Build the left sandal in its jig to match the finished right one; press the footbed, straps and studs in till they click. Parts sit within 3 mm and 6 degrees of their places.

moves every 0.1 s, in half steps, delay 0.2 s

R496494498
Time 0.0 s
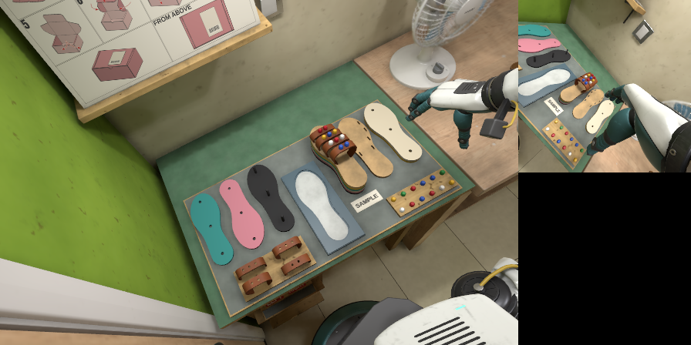C561 R572653348500600500430500571096t515488623i521606624m504606625r487607622l472604602e648653306

hold
R498494497i501500500r500489501l500498501
Ri502500500m501500500r500458494l502476507
Rm502500500r502436467l506446496
Rm502500500r503448447l507438468
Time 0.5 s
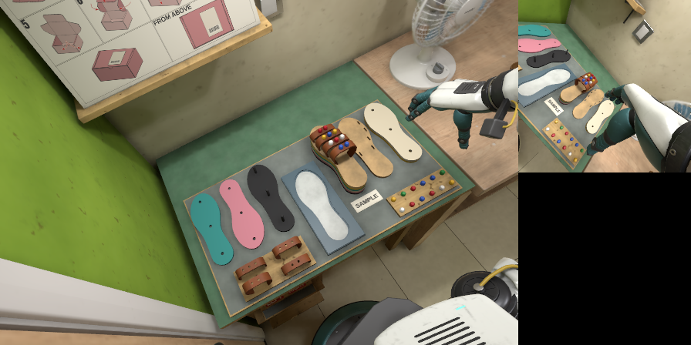C561 R572653348500600500430500571096t515488623i522605624m504606625r487600622l472603603e648653305

Ri501500500r502475456l504461454
Rl502488462
Rl500500484
Rr500501495l501500495
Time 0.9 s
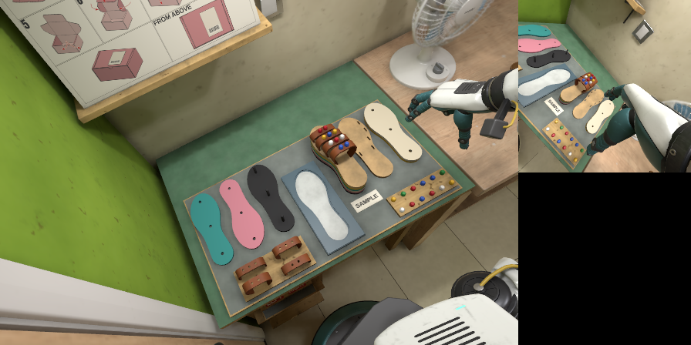C561 R572653348500600500430500571096t515488623i524605624m506606625r490539571l478538565e648653306

R498492497e497504507
R498484497e501494504
R499472496l500501499e503480501
R499460496e505466497
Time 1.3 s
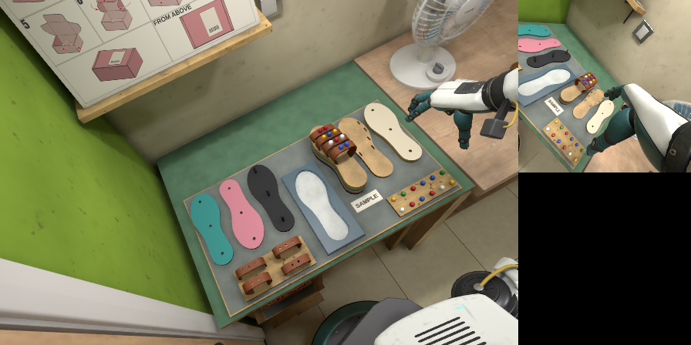C561 R572652348500600500429500571096t515488623i524605624m506606625r490540567l479538560e648652305

R498452497501500502500e506454494
R498444497e509430477
R498438497e510406457
R496444498e506420469
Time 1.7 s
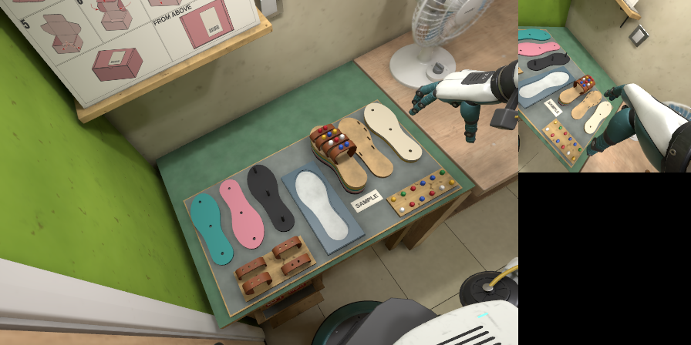C561 R572644347499600500429499571096t515488623i524605624m506606625r490540566l479539560e650641301

R496450498e504442488
R494456499e503454498
R496454501e504454499
R496454498e504452499
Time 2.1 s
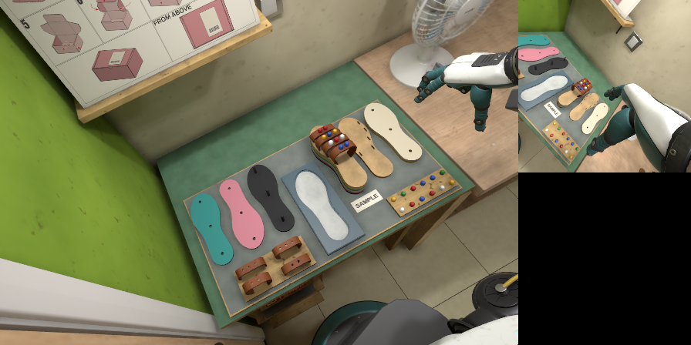C561 R573634347499600500429499571096t515488623i524605624m506606625r490540566l479539560e651625294

R496454498e504456502
R496452498e502450496
R496452501e502452499
R496454501e504456502
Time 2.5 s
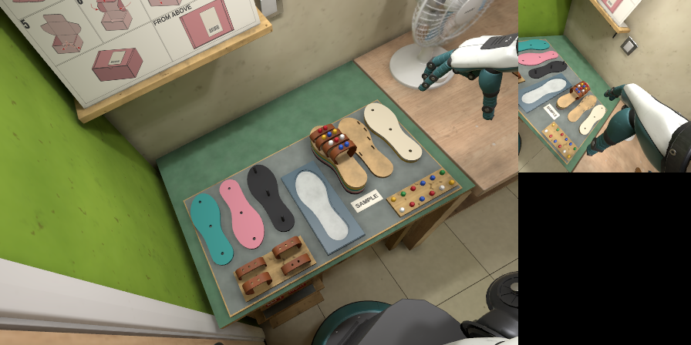C561 R573626347499600500429499571096t515488623i524605624m506606625r490540566l479539560e652613292

R496458501e503460505
R496458501e501458502
R494456499e502456499
R494456499e502458503
